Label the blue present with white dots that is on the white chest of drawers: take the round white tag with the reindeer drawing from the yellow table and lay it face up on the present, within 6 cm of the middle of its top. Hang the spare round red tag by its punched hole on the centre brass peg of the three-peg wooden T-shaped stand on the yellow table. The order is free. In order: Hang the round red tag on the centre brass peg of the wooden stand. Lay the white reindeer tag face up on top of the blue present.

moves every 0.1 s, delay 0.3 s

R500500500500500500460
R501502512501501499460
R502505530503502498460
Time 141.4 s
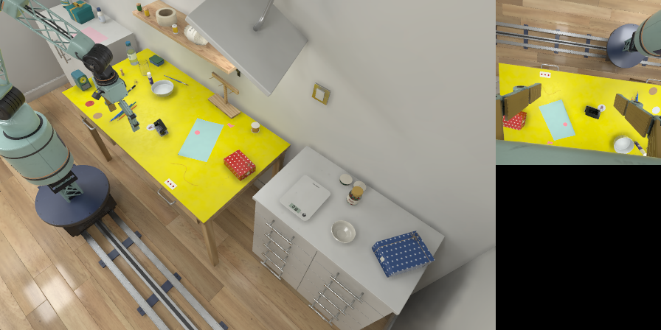C555 R362774511500600500427500569176e267623530

R502507548505504497460
R502508559506505495460
R500508566507505495460
R498509569508506495460
R495509569509507496460
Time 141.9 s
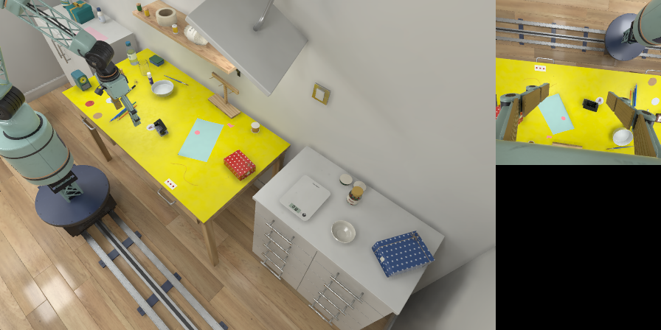C555 R363777528504600505431499572132e266623535

R492508570510507496460
R488507569510508496460
R485507568510509496460
R481507567510509497470
R477508566511510498500
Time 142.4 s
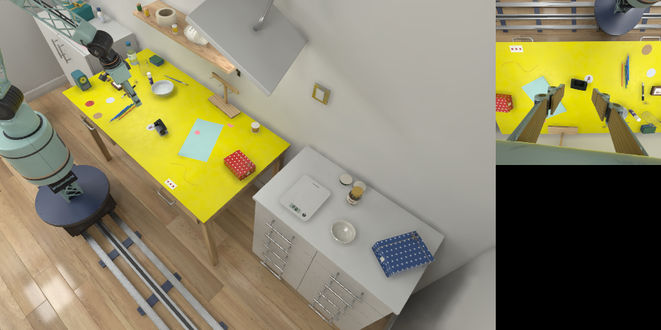C555 R361782563513598514440496580060e261621545

R473508564511511498500
R468507563510512499500
R463507559510513500500
R460508553510513500500
R459509548509514500500
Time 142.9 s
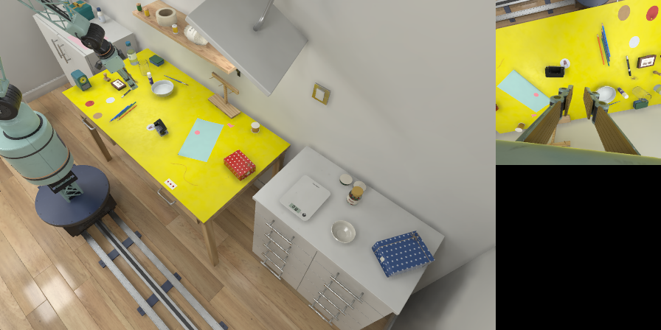C555 R348786597521595524457487589030e254619555

R460508544508515500500
R464507542507515501500
R474504544507515500500
R484502548508515500500
R491500551508516499500
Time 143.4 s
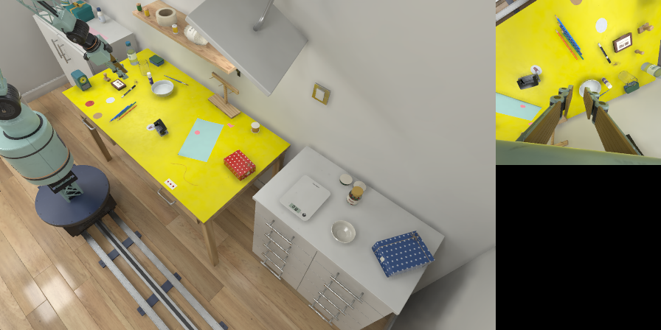C555 R329791621531591528482477596030e245617564

R496497554508516498500
R496496556507516497500
R493496553507516497500
R488496550507516497500
R484498547508516497500
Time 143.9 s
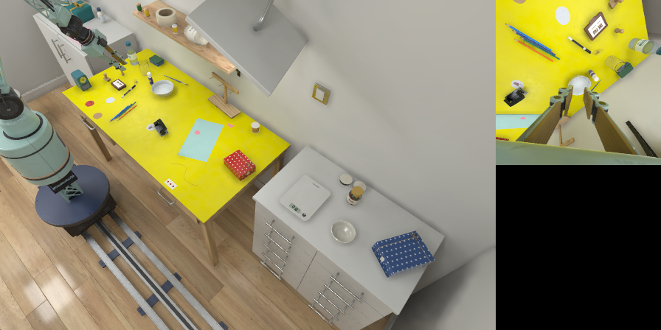C555 R324794646542587527509467594030e244620579

R479502542507516497500
R475503538506516497500
R470504534506516497500
R466505529505515497500
R462506524504515497500
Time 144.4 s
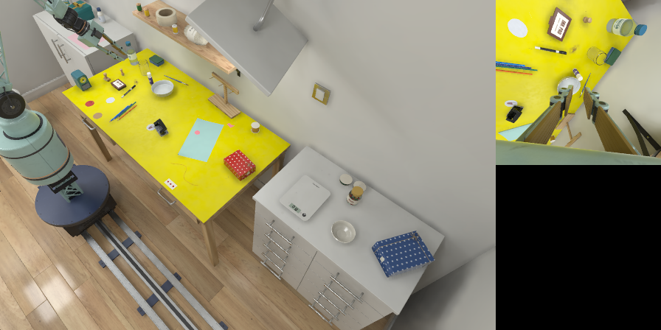C555 R315794669554581520534457583030e238625598

R458507520504515497500
R456507517504515496500
R460506512503513497500
R468505508501510498500
R482503503
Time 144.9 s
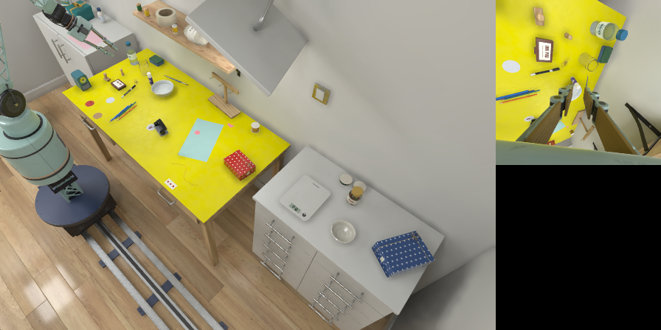C555 R295797681564576509553448567030e226631616

R493502501500502501500
hold
hold
hold
B500498501
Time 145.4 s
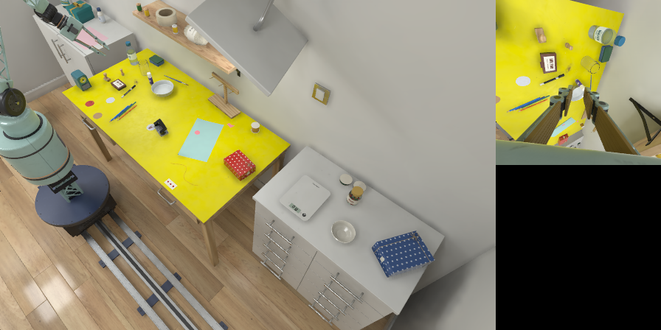C555 R286798683566575503558446561030e220633622

B500494503
B500488505
B500483507
B500477509
B500472511
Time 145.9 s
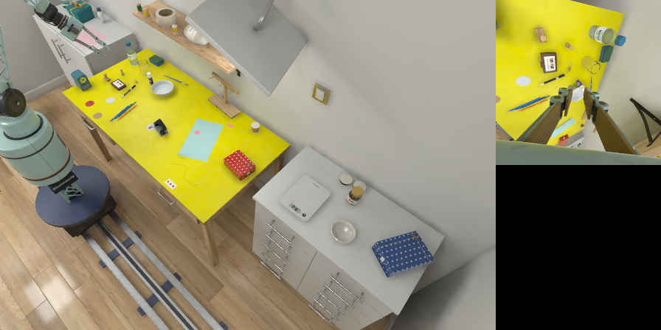C555 R286798682566575504558446561030e221633620

B499466514
B499462516
B498457518
B497453519
B497448521
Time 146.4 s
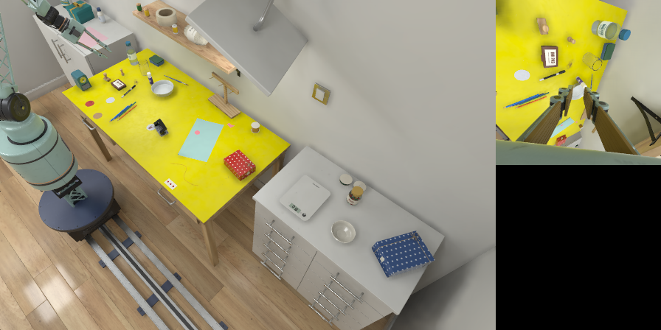C555 R291798675566575507555446564030e229633611

B496444523
B494440524
B493437526
B492434527
B490431528
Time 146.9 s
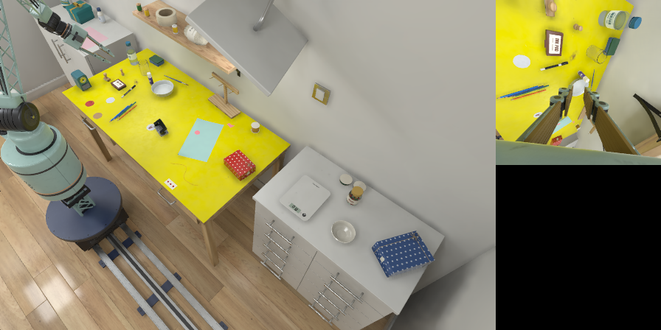C555 R299798662565575512550446568030e242633593

B488429529
B486427529
B484426530
B483425531
B481425531
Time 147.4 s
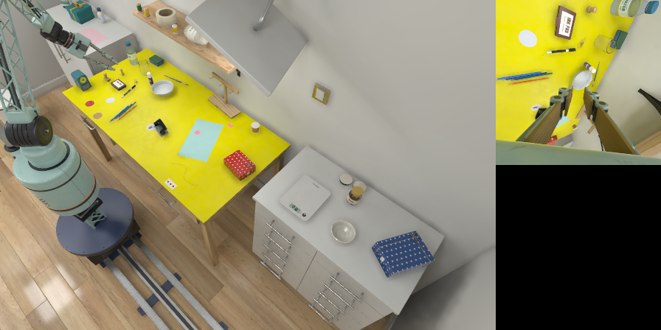C555 R309798643564575518543446573030e259633568

B479425531
B477426530
B476428531
B475429530
B474431530
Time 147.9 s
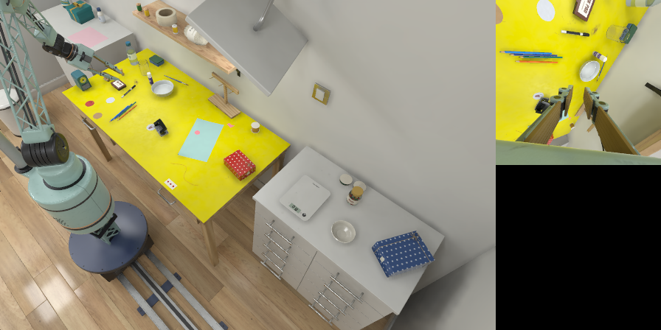C555 R320798620561575525534446577030e279633540

B473433528
B472436528
B472439527
B473443526
B473447524
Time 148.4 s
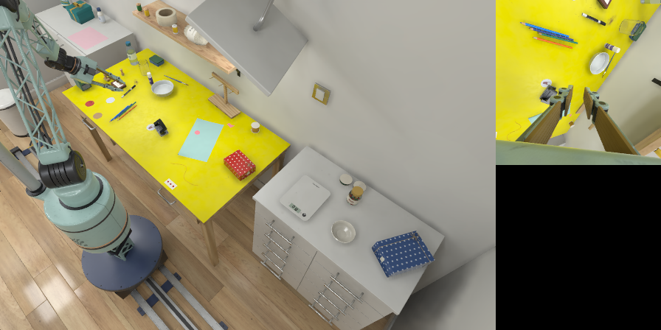C555 R330799596558575532526446580030e297633512

B474451522
B475454521
B477459519
B479464518
B480468516
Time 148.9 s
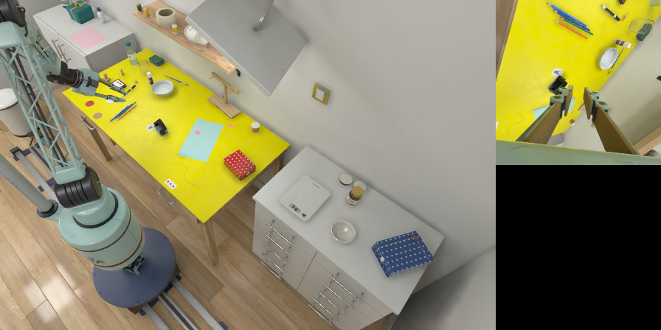C555 R338798576555575537519446582030e312633489

B482472513
B485476511
B488482509
B491487507
B494491505
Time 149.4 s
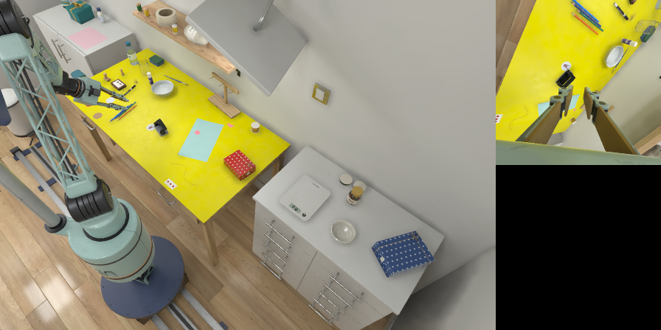C555 R342798562553575540514446583030e322633474

R500500501500500500500 B497495503
hold
hold
R500501500
hold
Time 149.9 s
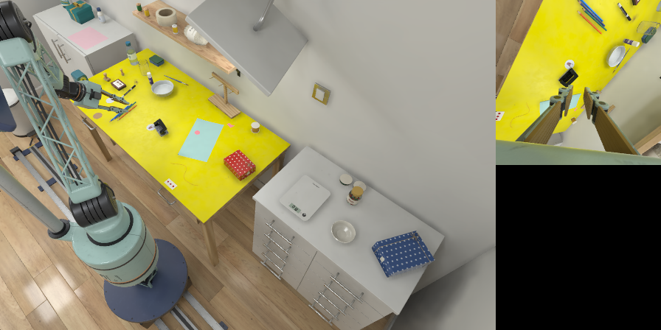C555 R343798559552575541513446583030e324633470

hold
hold
R489502513502501501500
R476504528503502501500
R464507540504503501500
R460508543506504502500
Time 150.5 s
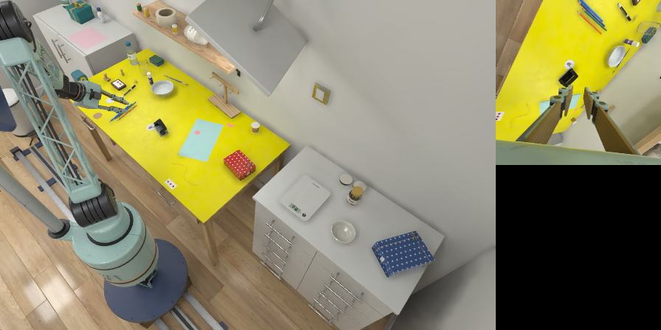C555 R343798559552575541513446583030e323634471

R456509545507504503500
R453511545507504503500
R450512544508503503500
R449513542508503503500
R447514540508503503500
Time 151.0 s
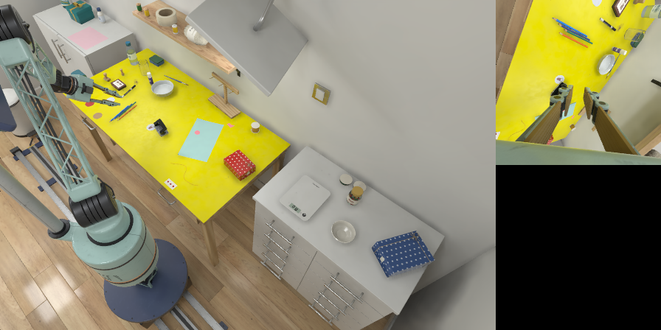C555 R323802580553574542521440577030e310646485

R446515538508502504500
R445517534508502504500
R444518532508502505500
R443520529507503505500
R442520527507503505500
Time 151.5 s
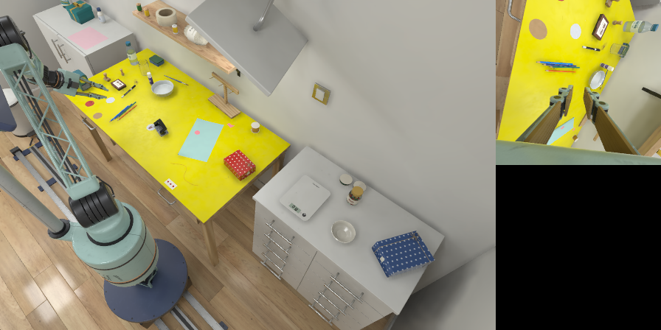C555 R296810600553571545531434568030e293663497

R441522524507503505500
R440524521507502505500
R442525517507502505500
R446527514507502506500
R456532512506501505500
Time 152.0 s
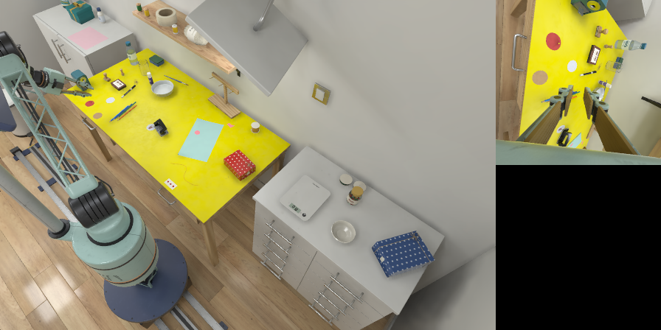C555 R267820614552571547541430559030e275685504

R467536510504500504500
R480539508
R491538507
R497532505502498502500
R500524503
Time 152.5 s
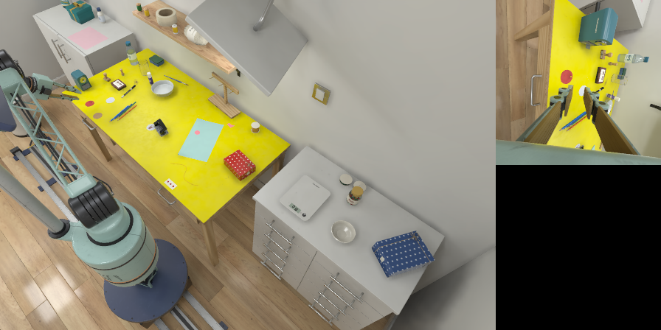C555 R244836620550571549548429552030e262706509

R500513502
R501507501
hold
hold
hold
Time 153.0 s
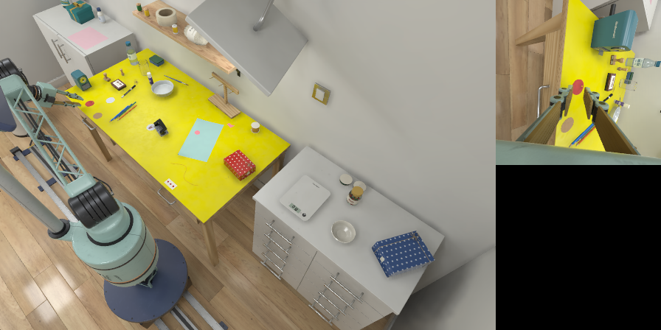C555 R242849622549570551548429551030e260713511

hold
R500500500
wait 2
R510499510
R520498520
R528499528
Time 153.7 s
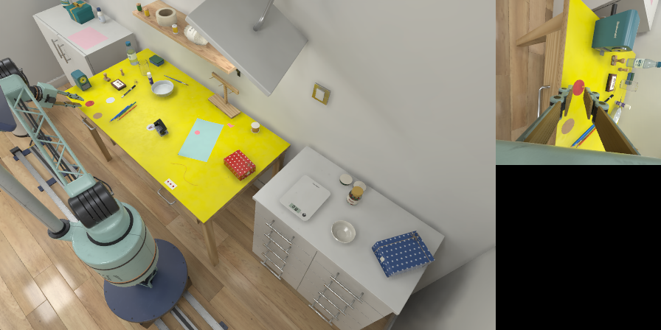C555 R243849622548571552549429551030e260712511

R526500526
R519507518
R509513509
R501515502
R498511498
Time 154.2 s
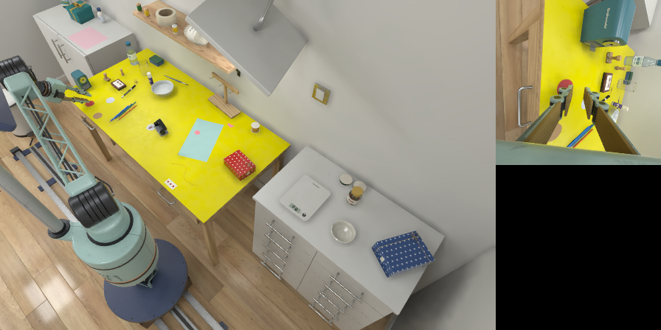C555 R254849633548571551549430552030e267714518

R496508496
R496506495
R495505494
R492502491
R488501488
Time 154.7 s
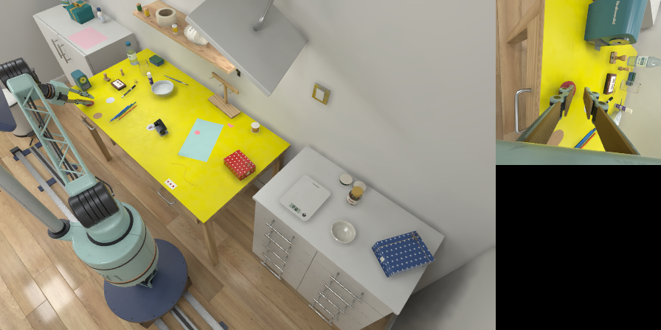C555 R253855633548571552549429551029e266717519

R485500484
R482501481
R482500480
R485501484
R490500489
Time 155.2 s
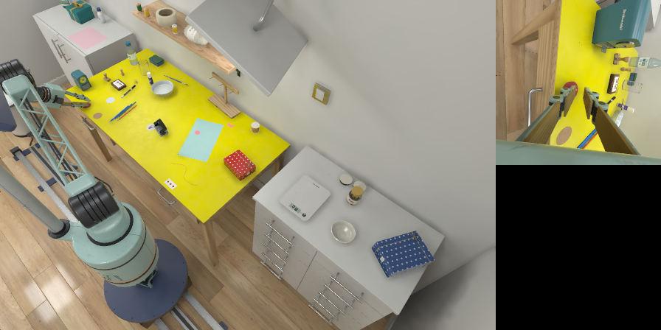C555 R247855626548570552548429551029e262717515

R495501495
R497500498
R500498501
R503495503
R504491504
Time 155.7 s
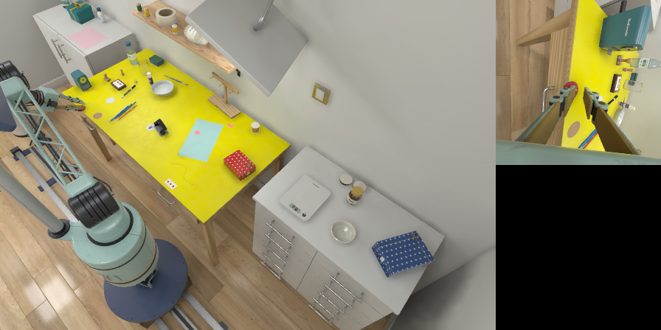C555 R242855621548570552548429551029e258716512

R502489502
R493491493501500499500
R484495482502500498500
R476500475502500497500
R476500474502500497500
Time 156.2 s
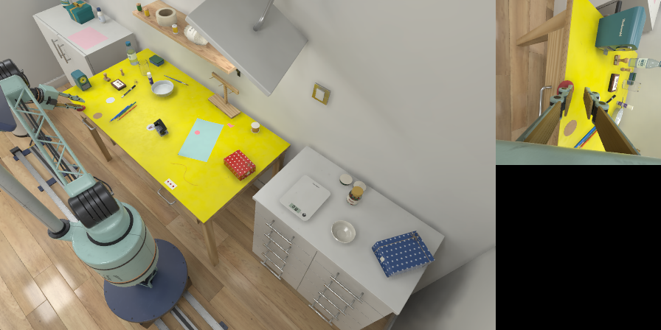C555 R242851621548571552548429551030e259713511

R483501482502501498500
R491500490
R497500497
hold
hold
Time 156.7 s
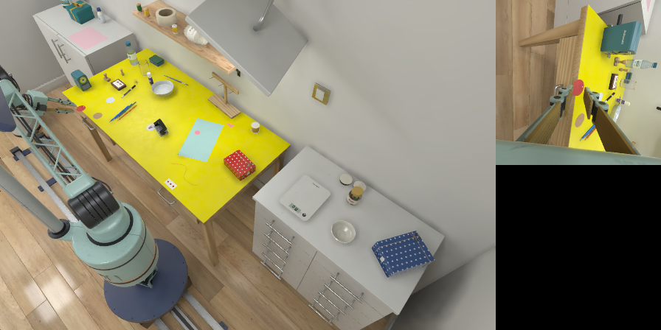C555 R233851611551567554546426548030e251714504

hold
hold
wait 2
R499501499504500496500
R499503498507500493500
R497508497511499489500
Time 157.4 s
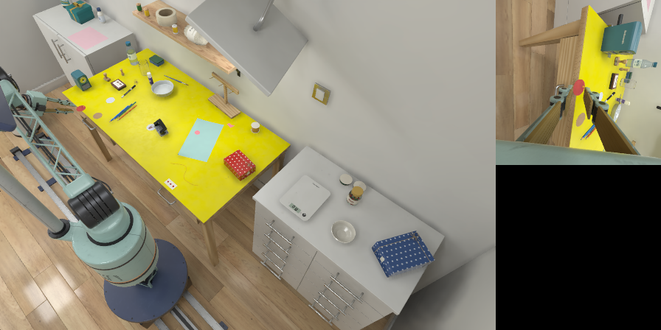C555 R232851611551567554546426549030e251714504

R498509497514500487500
R496513497516500485500
R498513498517500485500
R501514501517499485500
R504513504516499484500
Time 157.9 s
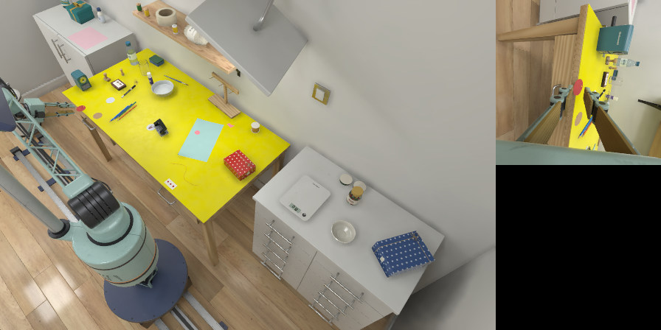C555 R231854610561547564532412534030e241730501

R507513508516500485500
R509512510515500486492
R509509509513499488500
R507505507510498490487
R505502504507499494500
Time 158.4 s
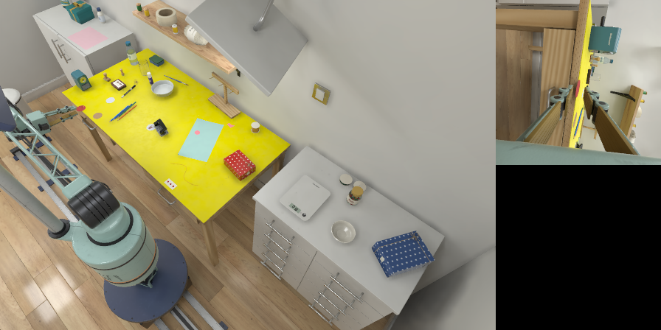C555 R234861612569514571510401510029e235760502

R503501502504499497500
hold
R500500500
hold
R500501500500500500484
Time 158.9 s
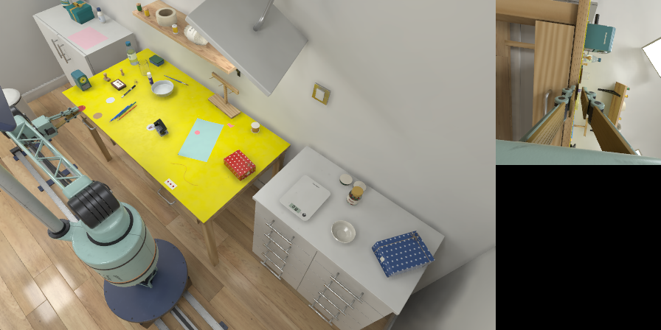C555 R236862614569500573500400500016e235771503

R500500500
hold
hold
hold
hold
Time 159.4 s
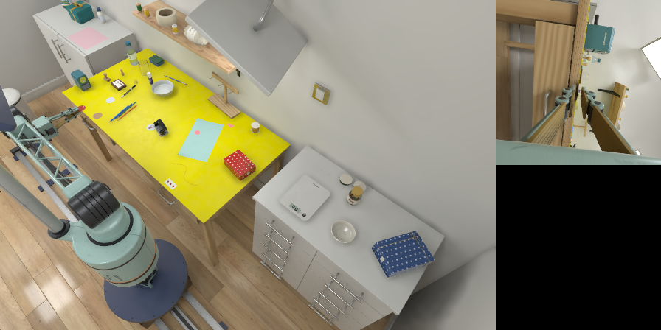C555 R236862614568500573500400500003e235771503

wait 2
R500496500
R500491500
R501482500
R501476501
R504474504
R505478506
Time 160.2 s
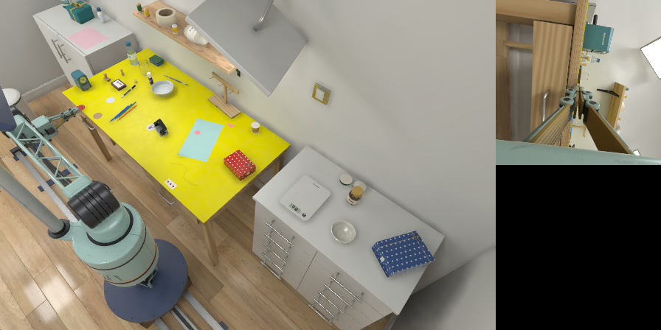C555 R236860614568500573500400500000e235768503

R505487505
hold
hold
hold
hold
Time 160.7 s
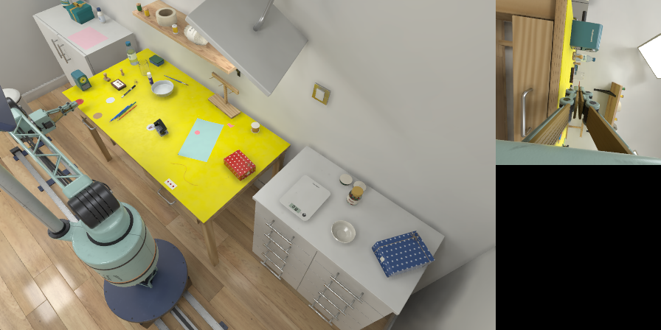C555 R238850616569501573501400500000e237759504

hold
hold
R515488500504503501500
R531477500509507503500
R548470501512510505500
R555471501514513505500
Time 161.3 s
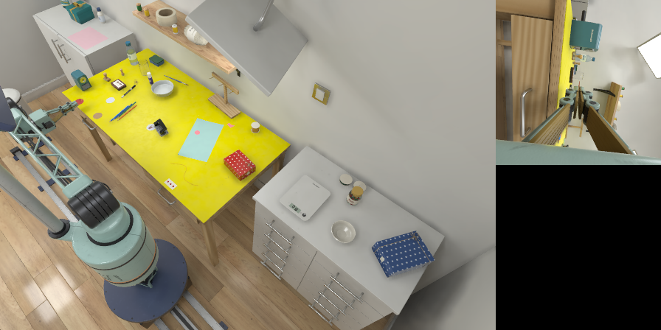C555 R238850616569500573500400499000e237759505

R563475500516515505500
R566481499517515505500
R570484499517515505500
R570486499517515505500
R572488499517515506500
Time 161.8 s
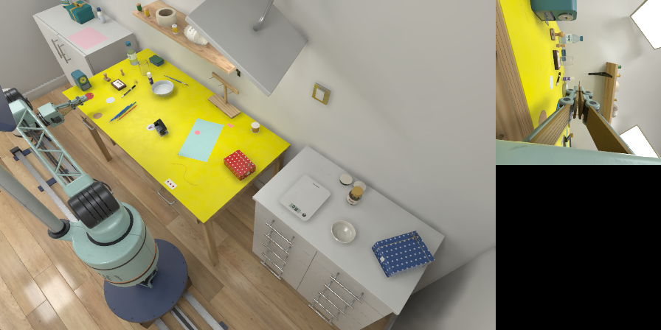C555 R264836616581492559508403476000e248750515

R571488499517515506500
R571488498516515506500
R571488498516515506500
R572489498517514506500
R571488499517514506500
